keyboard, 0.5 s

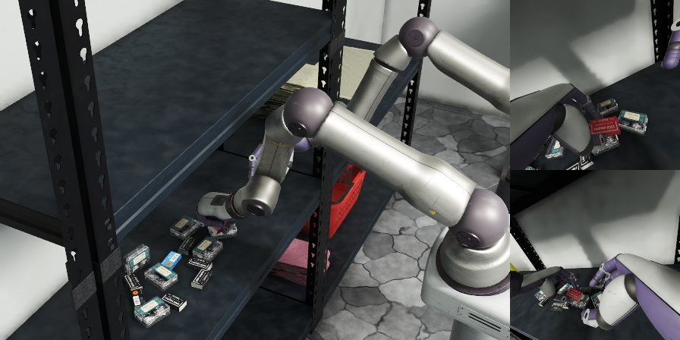R 25 1042 1512, -38 61 -69, -90 -6 44, 22, tips 16 20 137, 25 82 138, 6 36 98, -11 30 88. L -93 1117 1415, -5 95 29, 88 18 -44, 7, tips 17 -29 137, 24 -72 138, 6 -33 86, -11 -28 76. Camera 1811, 0 56 83, 100 0 0

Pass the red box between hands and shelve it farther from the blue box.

R> a6 f18 w20 k5 e17 j8 L> d46 r15 w70 i1 e8 j7 x7
